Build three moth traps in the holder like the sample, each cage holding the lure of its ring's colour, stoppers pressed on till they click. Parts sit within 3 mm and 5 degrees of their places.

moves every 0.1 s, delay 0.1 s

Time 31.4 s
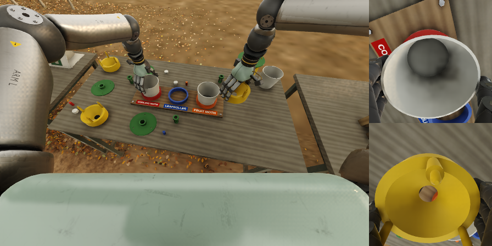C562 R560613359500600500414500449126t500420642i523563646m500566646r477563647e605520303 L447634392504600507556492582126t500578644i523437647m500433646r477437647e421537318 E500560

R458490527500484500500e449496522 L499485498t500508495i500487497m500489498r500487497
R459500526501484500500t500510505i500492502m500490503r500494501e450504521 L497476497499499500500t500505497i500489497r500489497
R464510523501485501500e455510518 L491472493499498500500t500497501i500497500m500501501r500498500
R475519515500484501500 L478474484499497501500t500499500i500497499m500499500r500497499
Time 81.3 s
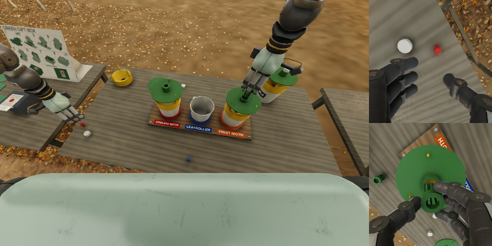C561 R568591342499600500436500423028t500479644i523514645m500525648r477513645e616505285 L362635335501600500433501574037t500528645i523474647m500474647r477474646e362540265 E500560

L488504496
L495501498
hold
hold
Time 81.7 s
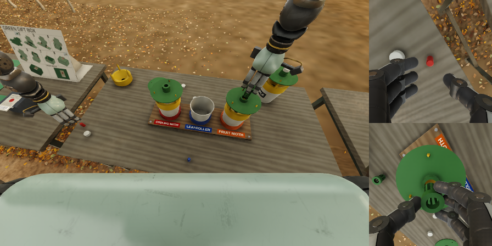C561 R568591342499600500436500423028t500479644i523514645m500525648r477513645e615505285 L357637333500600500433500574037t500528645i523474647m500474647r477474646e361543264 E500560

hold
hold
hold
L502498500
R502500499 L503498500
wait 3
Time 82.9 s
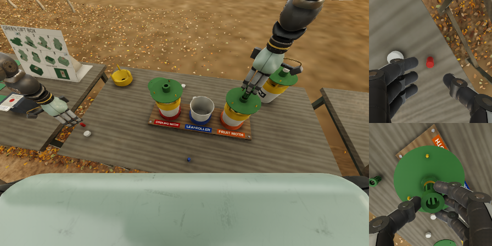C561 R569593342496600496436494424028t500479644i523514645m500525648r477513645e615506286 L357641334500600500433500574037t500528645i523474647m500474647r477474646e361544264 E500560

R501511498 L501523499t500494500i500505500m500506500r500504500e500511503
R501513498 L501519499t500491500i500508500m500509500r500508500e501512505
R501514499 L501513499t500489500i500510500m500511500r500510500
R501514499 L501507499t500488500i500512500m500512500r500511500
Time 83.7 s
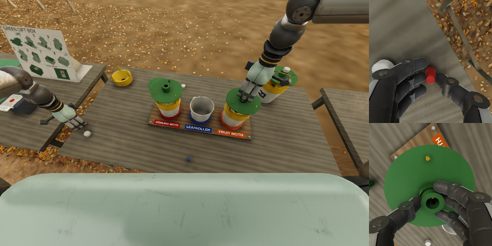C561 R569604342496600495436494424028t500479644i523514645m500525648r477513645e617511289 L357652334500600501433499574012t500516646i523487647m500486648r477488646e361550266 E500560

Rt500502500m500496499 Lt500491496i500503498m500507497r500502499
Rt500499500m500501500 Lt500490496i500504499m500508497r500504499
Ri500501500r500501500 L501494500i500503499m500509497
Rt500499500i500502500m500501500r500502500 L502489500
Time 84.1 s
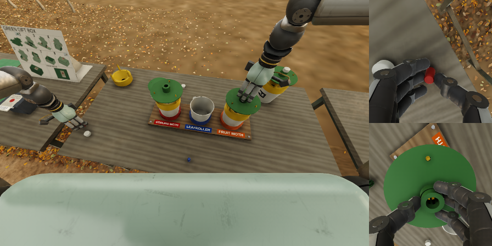C561 R569605342495600495436493424030t500478645i523514645m500526648r477513645e617512289 L357652333500600501433500574011t500513644i523490645m500485648r477490645e361550266 E500560

Rt500499500m500501500 L509483501i500502499m500511496
R501499498t500497500i500504500m500503500r500504500 L517478502m500512496
R501493498t500492500i500510501m500506499r500510501 L529474504
R501486500t500487500i500514501m500508499r500515501 L539472506
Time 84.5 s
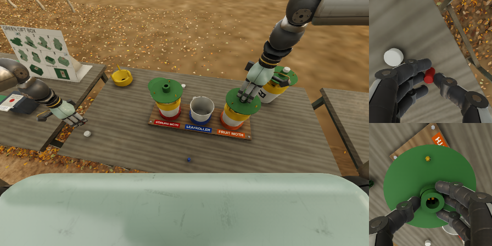C561 R569604342495600495436493424034t500476645i523517645m500528648r477516645e617512289 L362645335500600501433499574011t500513644i523492645m500484648r477491645e361548265 E500560

R499478505501498500500t500491500i500512501m500504499r500513501 L545472507
R495474512501496499500t500501500i500503500m500495499r500504500 L546472508
R488479525501496499500i500499500r500499500e472485515 L546473508e511485518
R482488538501495500500m500494500 L546474508e512480521
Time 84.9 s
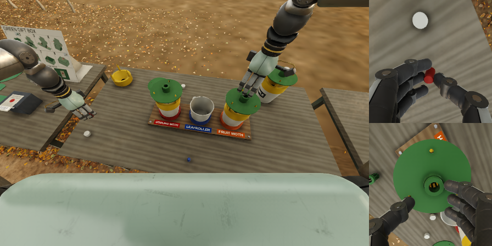C561 R567595346496600496439494421044t500469645i523528646m500531647r477528646e614508289 L381633338500600501433499574011t500513644i523493644m500484648r477491645e362545268 E500560

R480497545501495500500m500497500 L547474508e515473522
R481506545501496499500 L547475508e518474524
R481515542502496499500 L548474508e519477524
R483522538502495500500 L548475507e522475524
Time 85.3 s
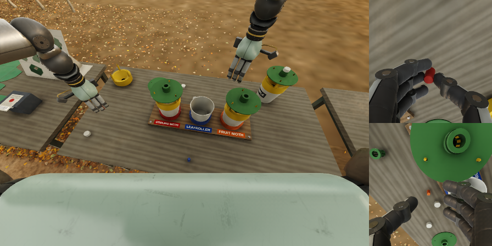C561 R558595365497600496444496417037t500472645i523526646m500527647r477526646e597506300 L402622342500600501433499574011t500513644i523493644m500484648r477491645e368534276 E500560

R486530532502495500500 L548475507e525473524
R489537526502495499500e477533525 L548475507e529471523
R492543518502496500500 L548475507e530474522
R495544511502496500500e491534516 L548475508e531479522
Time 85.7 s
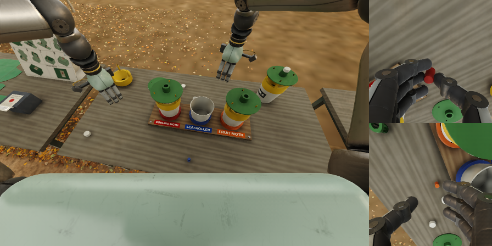C561 R552609379498600498451497413037t500472645i523526646m500527647r477526646e583516312 L422611345500600501433499574011t500513644i523493644m500484648r477491645e379522286 E500560

R497539506502495499500e495531513 L549475508e535475520
R499530502502495499500 L547477508e537476519
R500521499502496500500 L548477508e537482519
R500513498501496500500 L549478507e538486518
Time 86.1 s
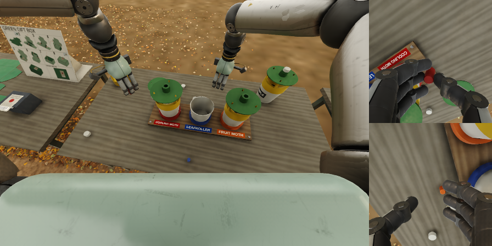C562 R550626382499600500457499410037t500472645i523526646m500527647r477526646e581528317 L443601349500600501433499574011t500513644i523493644m500484648r477491645e393512294 E500560

R500506499 L549479507t500493498m500513495r500501500e542481514
L550480508e545482513
L549483508e544489513
L548488508
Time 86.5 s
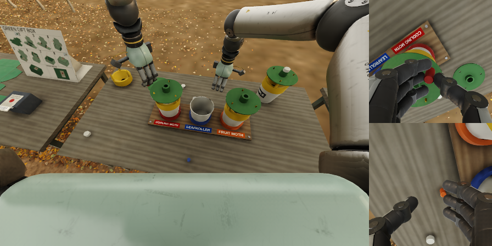C561 R550628382499600500459500409037t500472645i523526646m500527647r477526646e581530317 L464593353500600500433500574011t500513645i523493644m500485648r477491645e410504300 E500560

L539497507
L529505504
L515510502
L504510500
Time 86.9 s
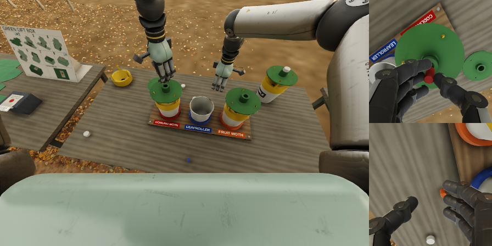C562 R550628382499600500459500409037t500472645i523526646m500527647r477526646e581530317 L480592356500600500433500574011t500513645i523493644m500485648r477492645e424503305 E500560

L499506499
hold
hold
hold
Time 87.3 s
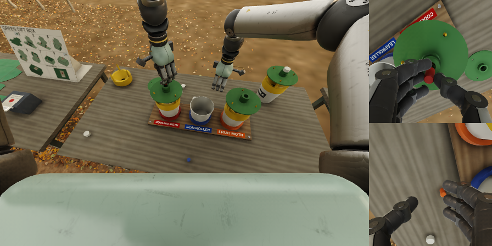C561 R550628382499600500459500409037t500472645i523526646m500527647r477526646e581530317 L480595356500600500433500574011t500513645i523493644m500485648r477492645e425505306 E500560

hold
hold
R499499498 L498500498
L497500498
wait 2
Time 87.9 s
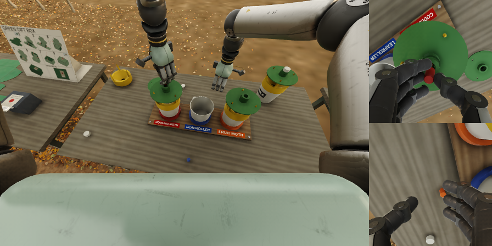C561 R550628382499600500459500409037t500472645i523526646m500527647r477526646e581530317 L480595356500600500433500574011t500513645i523493644m500485648r477492645e425505306 E500560

hold
R499499499 L500501500495501497500
L499503501491501494500
L498506501494500495500
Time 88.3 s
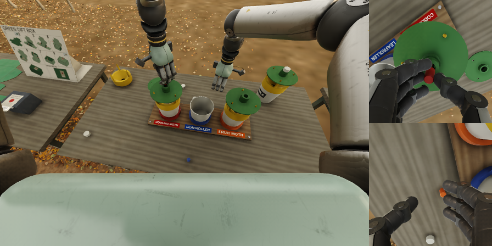C561 R550628382499600500459500409037t500472645i523526646m500527647r477526646e581530317 L480595356502600498433503574011t500513645i523493644m500485648r477492645e425506307 E500560

L499508500
L500508498
L501506498
L500505498
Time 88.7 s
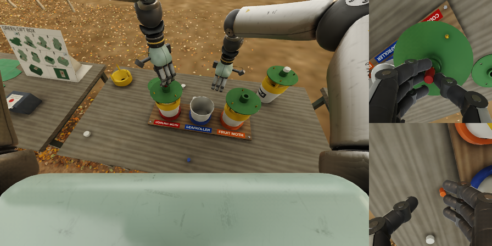C562 R550628382499600500459500409037t500472645i523526646m500527647r477526646e581530317 L480598356506599492434510574011t500513645i523493644m500485648r477492645e424509308 E500560

L500503499t500495498m500510496
R500499499 L499502499t500498499m500504499
Lt500501500m500499500
Li500499500r500499500
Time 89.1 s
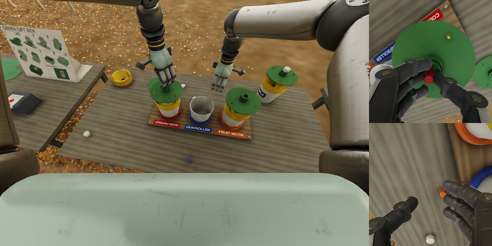C562 R550628382499600500459500409037t500472645i523526646m500527647r477526646e581530317 L480600356506600492434510574011t500513645i523493644m500484648r477492645e423510309 E500560

L500499499t500502500i500498500r500498500
L500499499m500500499
Lt500504500i500496500m500497499r500496500
Lt500508500i500492501m500494499r500492501
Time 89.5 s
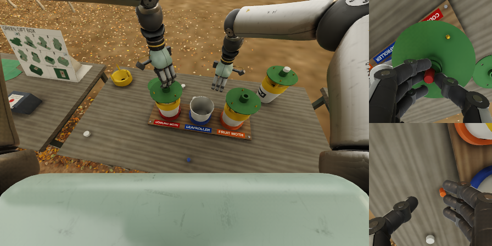C561 R550628382499600500459500409037t500472645i523526646m500527647r477526646e581530317 L480600356506600492434510574014t500515645i523491644m500483648r477490645e423510309 E500560

L500498498t500509500i500489501m500494499r500490501
L500493498501500501500t500507500i500490502m500497500r500491501
L500487499503500502500t500501500i500496501m500502500r500497501
L501484499504500503500t500502500i500496501m500499500r500496501
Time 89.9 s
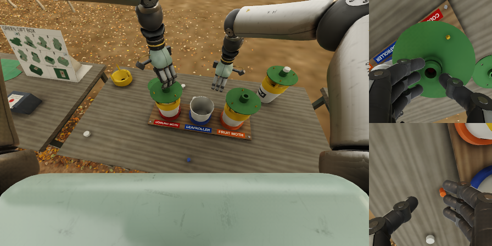C562 R550628382499600500459500409037t500472645i523526646m500527647r477526646e581530317 L480599356506600493433509574027t500522645i523482646m500477647r477481646e424509309 E500560

L502484499504500503500t500505500i500494501m500496500r500494501
L504487500504500503500t500509500i500490501m500492500r500490500
L505492501503500502500t500511500i500488500m500490500r500489500e512493498
L504495501t500510500i500490500m500490500r500490500
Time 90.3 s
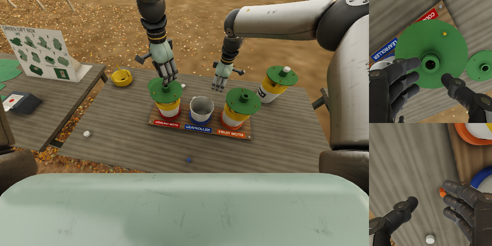C561 R550628382499600500459500409037t500472645i523526646m500527647r477526646e581530317 L481593357501600499433502574034t500526645i523475647m500475647r477475647e426505307 E500560

hold
hold
hold
R494503497 L492501499500499500500
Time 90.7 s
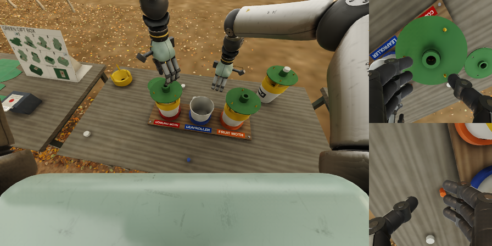C562 R550628382499600500459500409037t500472645i523526646m500527647r477526646e581530317 L482592357501600500433501574052t500535645i523466647m500466647r477466647e427504306 E500560

R488507496 L484502500501498500500t500504500i500496500m500496500r500496500
R484510496 L474504501501498500500t500508500i500492500m500493500r500492500
R482511496 L465505502500498500500t500511500i500489500m500490500r500490500
R481512495 L456507502t500512500i500488500m500489500r500488500
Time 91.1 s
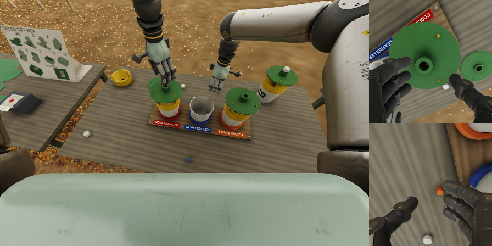C561 R545631381499600500459500409037t500472645i523526646m500527647r477526646e579531318 L475593358500600501432500573059t500538645i523463647m500462647r477463647e422504305 E500560

R482512495 L451508502500498500500t500513500i500488500m500488500r500488500
R485509496501500500500 L449508503t500513500i500488500m500488500r500488500e473505492
R489506497 L448508503500498501500t500513499i500488499m500488499r500488499e475504491
L450508503500498501500t500513499i500488499m500488499r500488499e477506491
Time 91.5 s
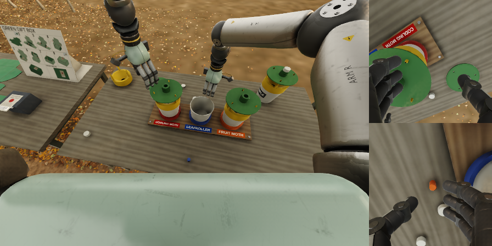C562 R538636379500600501459500409037t500472645i523526646m500527647r477526646e575535320 L455597359501600500430500571086t500552645i523449647m500449647r477449647e409506301 E500560

R500501498 L449509503500498500500t500513500i500489500m500488500r500488500e477508491
L450508503500498500500t500513500i500489500m500488500r500488500
L450508503501498501500t500509501i500490500m500489500r500489500
L449509503501498501500t500512498i500489498m500490498r500490498
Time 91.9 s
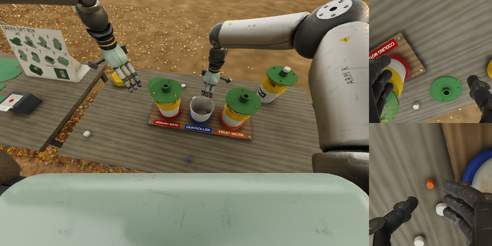C561 R537637379499600501459501409037t500472645i523526646m500527647r477526646e575535320 L433601361501600500428501569116t500567645i523434647m500433647r477433647e398509296 E500560

L449509503500498501500t500511497i500489496m500490496r500490496
L450510504500498501500t500514493i500488494m500489494r500489494e486515498
L450511504500498500500t500510494e486517498
L451513503500498500500t500507496i500495497
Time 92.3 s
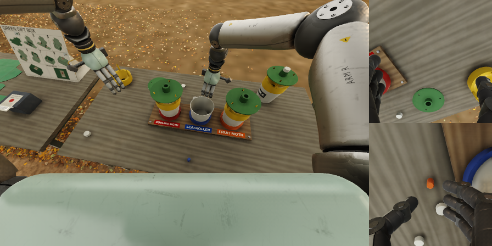C561 R537637379499600501459501409037t500472645i523526646m500527647r477526646e575535320 L410605364500600501426500567126t500579643i523421643m500421644r477421644e390514293 E500560

L450514503
L454516503501498501500e492519503
R501499499 L458518502e493522505
L466519501500498501500e496523507
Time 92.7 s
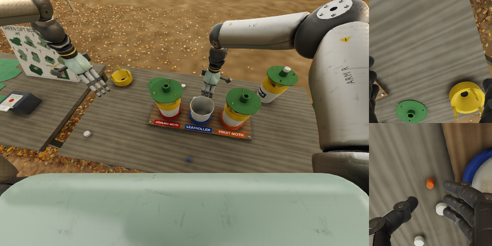C561 R537637379499600501459501409037t500472645i523526646m500527647r477526646e575535320 L388612365500600501424500565126t500586639i523416641m500416641r477416641e385521292 E500560

L475519501500498501500e498520507
L487515500500498501500
L495510499501498500500
L500505498
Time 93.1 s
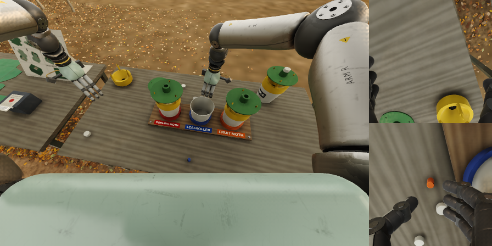C562 R537637379500600501459501409037t500472645i523526646m500527647r477526646e575535320 L377621366500600500422500563126t500586639i523416640m500416640r477416640e383529293 E500560

hold
hold
hold
hold
hold
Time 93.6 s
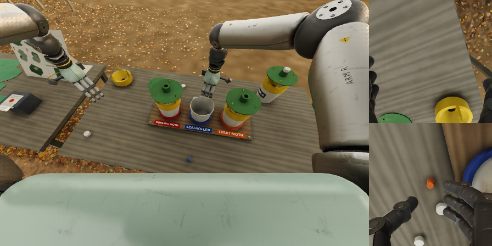C561 R537637379499600501459501409037t500472645i523526646m500527647r477526646e575535320 L376622366500600501422500562126t500586639i523416640m500416640r477416640e382530293 E500560

R502499499 L503498499
hold
hold
hold
R501505498
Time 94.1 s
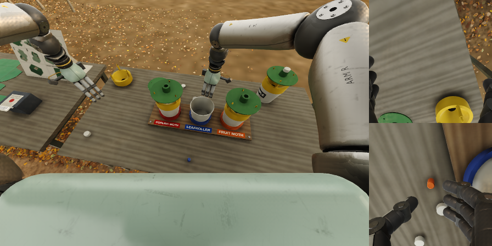C561 R537637379499600501459501409037t500472645i523526646m500527647r477526646e575535320 L377622366500600501422500562126t500586639i523416640m500416640r477416640e382530293 E500560

R501512498
R502520499
R501525499t500501500i500499500m500498500
R501525498t500505500i500496500m500495500r500496500
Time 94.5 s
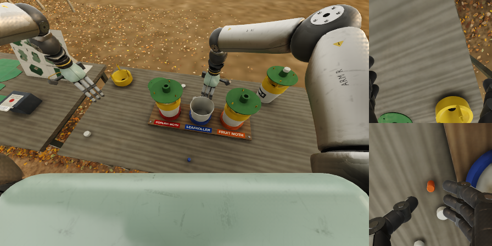C561 R537642380499600501459501409037t500472645i523526646m500527647r477526646e575539321 L377622366500600501422500562126t500586639i523416640m500416640r477416640e382530293 E500560

R501520499500500500500t500508500i500492500m500492500r500492500e495521503
R501513499t500511500i500490500m500490500r500489500e495517502
R501507498t500511500i500489500m500488500r500489500e496510501
R500502498t500501500i500500501m500499500r500501500
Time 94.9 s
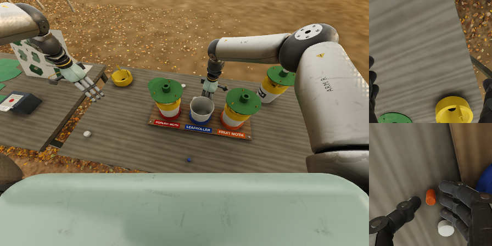C562 R537651379500600500459500409023t500479645i523520646m500520647r477519646e574546322 L377622366500600501422500562126t500586639i523416640m500416640r477416640e382530293 E500560

Rt500504498i500498499m500497499r500499499
Rt500499500i500498500m500499500r500498500
Ri500495500m500499500
Rt500498501m500501500
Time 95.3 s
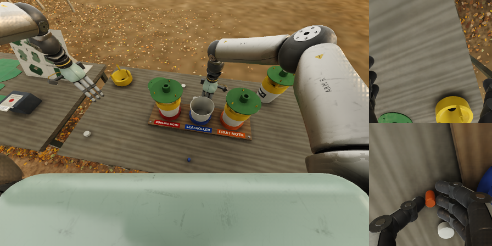C561 R537652379500600500459500409014t500483644i523515646m500515646r477516646e574546322 L377622366500600501422500562126t500586639i523416640m500416640r477416640e382530293 E500560

Ri500496500m500501500r500496500
R501495499t500503499i500499499m500498499r500499500
R501489499t500507498i500498499m500495499r500498499
R501479498t500501500i500499500m500499500r500499500
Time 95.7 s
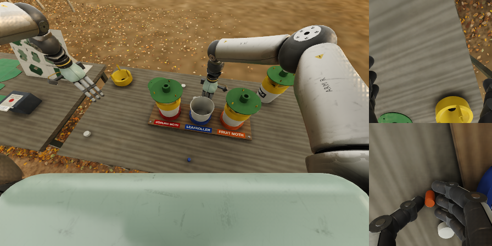C562 R537651379500600500459500409015t500482645i523511646m500515646r477512646e574546322 L377622366500600501422500562126t500586639i523416640m500416640r477416640e382530293 E500560

R502471497i500501500r500501500
R502461497t500502499i500499500m500498499r500499500
R502452494t500507497i500497499m500496498r500497499
R502448490t500508497i500496499m500495498r500496499
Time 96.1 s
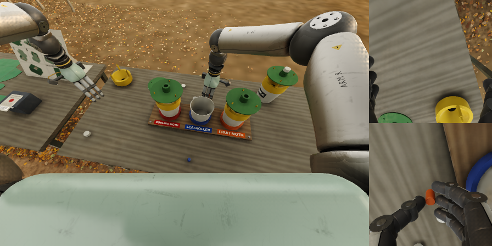C562 R537639379500600501459500409014t500484645i523511646m500515647r477512646e577539320 L377622366500600501422500562126t500586639i523416640m500416640r477416640e382530293 E500560

R503448486m500495498e506465490
R503450481m500493498r500498499
R504452475r500498500
R504458467i500499500m500492498e517471483
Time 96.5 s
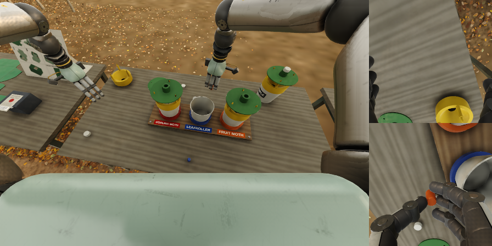C561 R538617373500600501459501409011t500487643i523507645m500516646r477508645e582524315 L377622366500600501422500562126t500586639i523416640m500416640r477416640e382530293 E500560

R505464461r500499500e519471480
R506473455i500499500e521473477
R506481450m500491497e523479477
R506486448e525487479
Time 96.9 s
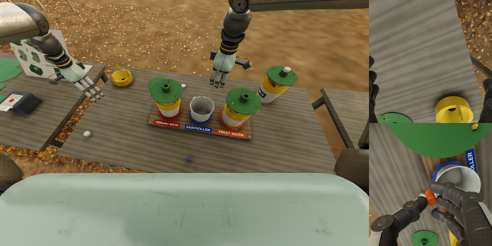C561 R540602357500600501459501409011t500487643i523506645m500516647r477507645e592511306 L377622366500600501422500562126t500586639i523416640m500416640r477416640e382530293 E500560

R507488451e523491481
R506490458e516488481
R504492467e509488483
R503494477e506493489
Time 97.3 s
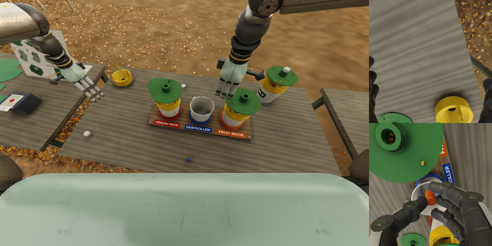C561 R542597337500600501459501409011t500487643i523506645m500515647r477506645e603505296 L377622367500600501422500562126t500586639i523416640m500416640r477416640e382530294 E500560

R502496485
R502498492
hold
hold
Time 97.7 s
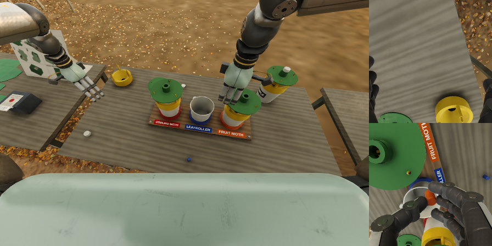C561 R543595330500600501459501409011t500487643i523506645m500515647r477506645e606503292 L377622367500600501422500562126t500586639i523416640m500416640r477416640e382530294 E500560

hold
L501498498
B506501496
B517503489
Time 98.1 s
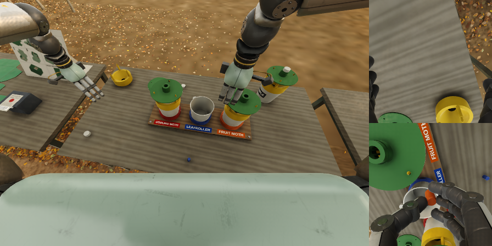C561 R543595330500600501459500409011t500487643i523506645m500515647r477506645e606503292 L377622366500600501422500562126t500586639i523416640m500416640r477416640e382530293 E500560

B528504481
B537505475
Rt500504499m500490496 B544506471
B547507469
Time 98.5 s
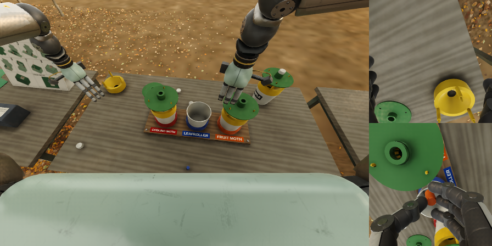C561 R543595331500600501459500409011t500487643i523506645m500515647r477506645e605503292 L377622367500600501422500562126t500586639i523416640m500416640r477416640e382530291 E500560

B547506469
B541505472
B535505476
B525504482
